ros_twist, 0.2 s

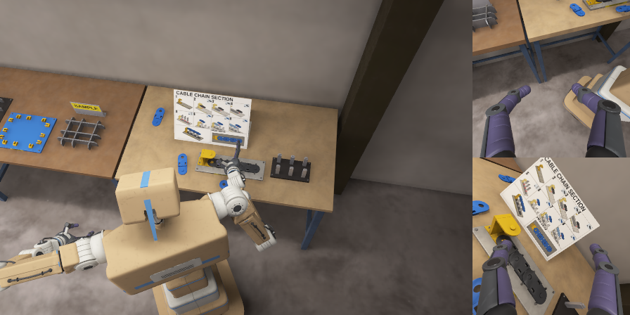R 397 -388 230, 91 -16 -38, 12 -78 61, 126, tips 0 -74 146, 0 74 147. L 279 363 190, 48 -50 -72, -72 -70 0, 68, tips 0 43 146, 0 -42 147. Base. Camera -540 -95 1895, 47 -17 -87, -36 -93 -1

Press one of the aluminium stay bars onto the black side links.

right_twist: {linear: {x: -0.140, y: -0.124, z: -0.129}, angular: {x: 1.12, y: 0.07, z: -0.93}}
right_gripper: {position: 0.126}
right_thumb: {thumb_x: 0.000, thumb_y: 0.000, thumb_z: 0.000}
right_index: {index_x: 0.000, index_y: 0.000, index_z: 0.000}
left_twist: {linear: {x: 0.000, y: 0.000, z: 0.000}, angular: {x: 0.00, y: 0.00, z: 0.00}}
left_gripper: {position: 0.069}
left_thumb: {thumb_x: 0.000, thumb_y: 0.000, thumb_z: 0.000}
left_index: {index_x: 0.000, index_y: 0.000, index_z: 0.000}
cmd_vel: {linear: {x: 0.000, y: 0.000}, angular: {z: 0.00}}
